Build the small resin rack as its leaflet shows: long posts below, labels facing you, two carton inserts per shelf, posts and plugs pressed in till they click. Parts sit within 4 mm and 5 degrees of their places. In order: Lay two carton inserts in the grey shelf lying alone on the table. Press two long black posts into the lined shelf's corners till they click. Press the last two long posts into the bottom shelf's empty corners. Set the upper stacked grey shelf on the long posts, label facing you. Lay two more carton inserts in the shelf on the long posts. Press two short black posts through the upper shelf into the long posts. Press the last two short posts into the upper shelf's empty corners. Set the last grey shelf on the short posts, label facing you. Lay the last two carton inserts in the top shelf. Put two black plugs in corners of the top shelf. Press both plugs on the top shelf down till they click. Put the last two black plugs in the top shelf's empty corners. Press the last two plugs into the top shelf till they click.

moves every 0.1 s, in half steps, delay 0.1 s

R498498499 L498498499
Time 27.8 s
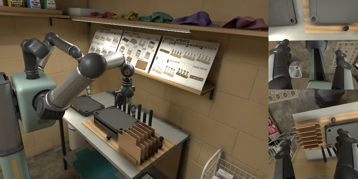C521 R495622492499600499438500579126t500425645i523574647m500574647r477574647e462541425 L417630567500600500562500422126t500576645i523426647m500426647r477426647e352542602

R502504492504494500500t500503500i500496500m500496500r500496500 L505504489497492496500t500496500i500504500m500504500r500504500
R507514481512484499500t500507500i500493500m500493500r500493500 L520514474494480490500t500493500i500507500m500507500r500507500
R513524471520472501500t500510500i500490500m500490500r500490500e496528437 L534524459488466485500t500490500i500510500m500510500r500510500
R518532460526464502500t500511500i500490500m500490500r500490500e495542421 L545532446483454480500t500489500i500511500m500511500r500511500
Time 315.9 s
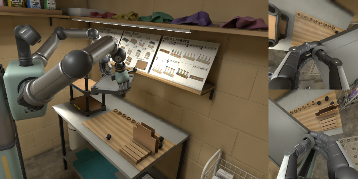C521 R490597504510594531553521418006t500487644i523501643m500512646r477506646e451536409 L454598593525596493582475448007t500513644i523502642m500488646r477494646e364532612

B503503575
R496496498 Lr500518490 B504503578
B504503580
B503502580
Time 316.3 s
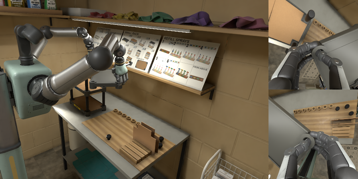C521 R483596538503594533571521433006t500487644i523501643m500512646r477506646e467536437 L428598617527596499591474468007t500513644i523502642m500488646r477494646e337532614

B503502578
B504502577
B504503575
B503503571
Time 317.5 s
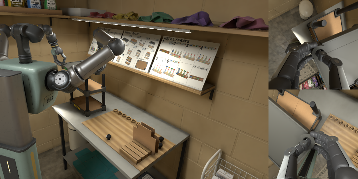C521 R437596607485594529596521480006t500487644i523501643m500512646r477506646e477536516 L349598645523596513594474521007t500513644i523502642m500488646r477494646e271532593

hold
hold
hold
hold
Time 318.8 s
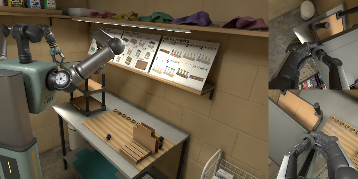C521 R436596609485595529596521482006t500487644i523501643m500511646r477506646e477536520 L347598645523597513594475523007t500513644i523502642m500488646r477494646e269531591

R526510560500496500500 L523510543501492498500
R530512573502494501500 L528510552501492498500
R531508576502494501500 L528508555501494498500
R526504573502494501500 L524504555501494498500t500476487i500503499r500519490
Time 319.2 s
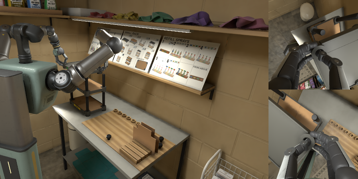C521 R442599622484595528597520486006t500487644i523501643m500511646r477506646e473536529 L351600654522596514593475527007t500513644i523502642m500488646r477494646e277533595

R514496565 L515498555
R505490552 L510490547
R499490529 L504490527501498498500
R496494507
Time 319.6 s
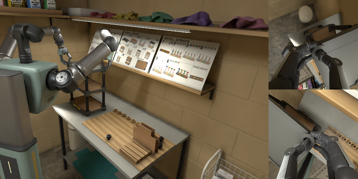C521 R447599637484595527597520488006t500487644i523501643m500511646r477506646e465535540 L355601667522597514592475529007t500512644i523501643m500488646r477494646e289535598

hold
hold
R499504497502498501500 L502504487501496498500
R502512501501496503500 L505512482501494498500
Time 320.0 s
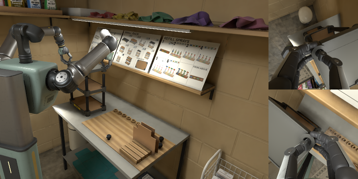C521 R447599638484595528597520488006t500487644i523501643m500511646r477506646e465535542 L356601668522596515592475529007t500512644i523501643m500488646r477494646e291535599

R500516500501496503500 L504516484
R496516498 L503516490499496497500
R494516495 L502516492
R493514496 L501514494
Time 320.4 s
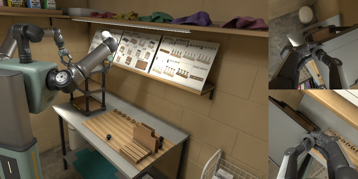C521 R448603639483595528597520491006t500488644i523501643m500512646r477506646e466537542 L356604666522596516591474532007t500512644i523501643m500488646r477494646e288536599

hold
R495500497
L504504493500500500500
hold
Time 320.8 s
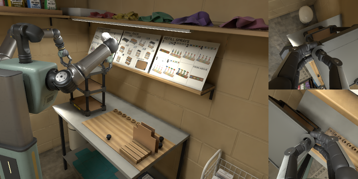C521 R447605639483595528597520491006t500487644i523501643m500511646r477506646e467538542 L355606666522596516591474532007t500512644i523501643m500488646r477494646e287537600

R497498496 L505504494i500504498m500519492
R497504496 L505510494
R499512497 L505514494
R499514497 L505516494
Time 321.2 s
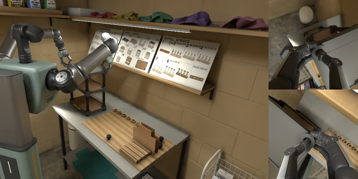C521 R447606639483595527597520491006t500487644i523501643m500511646r477506646e467539542 L355607666521596516592475531007t500512644i523501643m500488646r477494646e287537600

R497514496 L504514493
L503508495
R496500498
hold
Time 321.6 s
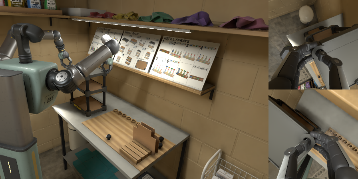C521 R448609638483595528597520491006t500488644i523501643m500512646r477506646e468540542 L356610666521596516592475531007t500512644i523501642m500488646r477494646e286539601

hold
R496500498
R496502498
hold
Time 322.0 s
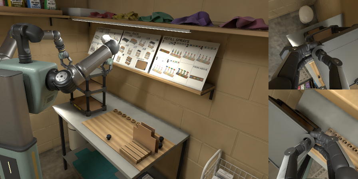C521 R448610639483595528597520491006t500488644i523501643m500511646r477506646e468540542 L356610666521596516591475531007t500513644i523501642m500488646r477494646e286539601

hold
hold
R495500497
R495502497
hold
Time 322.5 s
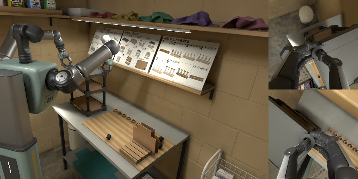C521 R448610638483595528597520491006t500488644i523501643m500512646r477506646e468541542 L356610666521596516592475531007t500513644i523501643m500488646r477494646e287539601

hold
hold
R494500499500498500500t500512495i500496498m500491496r500491496 Lt500488495i500502499m500510496r500510495
Rt500499500i500499500m500499500r500499500 Lt500499500i500501500m500501500r500501500
Ri500501500m500501500r500501500 Lt500501500i500499500m500499500r500499500
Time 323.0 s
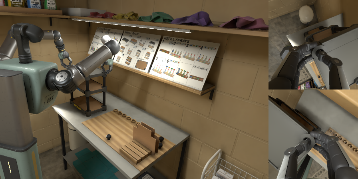C521 R448611639483595527598520491006t500488644i523501643m500512646r477506646e468541543 L356610666521596516592475531007t500513644i523501643m500488646r477494646e287539601

Rt500499500r500501500
R496500498t500499500i500501500r500501500 Lt500501500i500498500m500499500r500499500
Rt500499500m500500499r500501500
Rt500495500i500505500m500504500r500506500 Lt500505500i500493501m500496500r500495500
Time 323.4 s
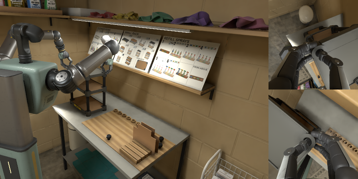C521 R448611639483595527598520491010t500486644i523503644m500514647r477507646e468541543 L356610666522596516591474532011t500515645i523501642m500486647r477492646e286539601

Rt500494500i500512501m500505500r500511500 Lt500506500i500485503m500495500r500491500
Rt500496500i500515502m500505500r500513500 Lt500505500i500481503r500489499
Ri500510502m500502500r500507500 Li500486503m500499500r500494500
R497490496t500497501m500499500r500502500 L500490496t500505501i500494502m500501500r500498500
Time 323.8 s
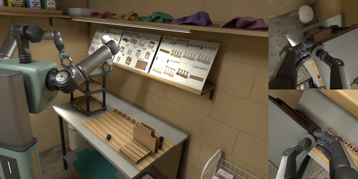C521 R448611639483595527597520491017t500483644i523512645m500518646r477515646e468541543 L356610666522596516591474532018t500517644i523488645m500481647r477485646e286539601

R499476497t500496501i500501501 L502474496i500500501m500502500
R500462487500508504500t500496502e493484492 L511456492499498497500t500505501
R501452467501520512500 L522442484496492491500
R503458445502532519500t500500501 L533442474495484484500t500500501
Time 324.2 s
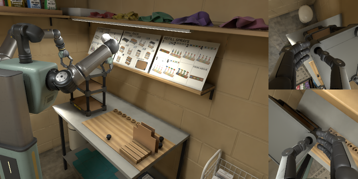C521 R447606638482594528597522489019t500480645i523517646m500518646r477518646e468539541 L357606666522596516591474533021t500520645i523483647m500482647r477483646e287537600

R502476429501540525500 L546454467493480479500t500498500i500501500m500502499
R502492429500540527500t500502499 L546472467491480478500t500493498i500503499m500504499r500503500
R500504442499534524500 L537488476491482482500t500497500i500499500m500501500r500500501
R498506463497522514500 L522498487495490488500i500499500m500499500
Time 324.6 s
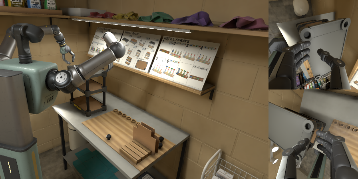C521 R448600625475590535585538464020t500480646i523517646m500517646r477518646e480544525 L366595659534593514581463546019t500520645i523484646m500484646r477483646e285537599

R498504486497510505500 L507500495r500499500
R495498497499502502500 L496500498499498497500
hold
R497498496
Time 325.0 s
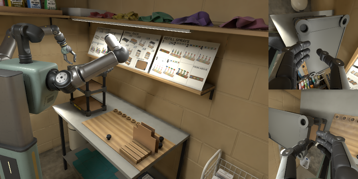C521 R448602620472589537578543455018t500481645i523517646m500517646r477518646e484547520 L370595658538592513576461551018t500518645i523483646m500483646r477483647e284538600

B499498498
B496491493
B492481485
B487471476
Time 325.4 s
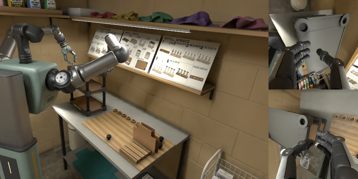C521 R449602619473589537578543454018t500481645i523517646m500517646r477518646e485547518 L371595657539591513577461551018t500518645i523483646m500483646r477483646e286538600

B482462469
B478455463
B476449458
B474445454
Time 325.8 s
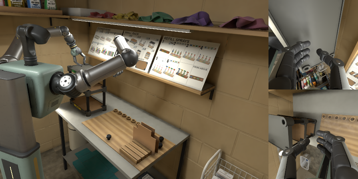C521 R474602598476589539574543448018t500481645i523517646m500517646r477517646e500547494 L399595643539591509581461544018t500518645i523483646m500483646r477483646e308538593

B472443452
B471441450
B471440450
B472443452
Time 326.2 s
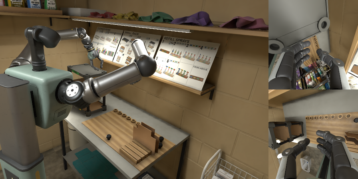C521 R508602559482589542565543437018t500481645i523517646m500517646r477517646e518547453 L441595615540591504586461531018t500518645i523483646m500483646r477483646e343538579

B474447454
B477453460
B481459466
B484465471
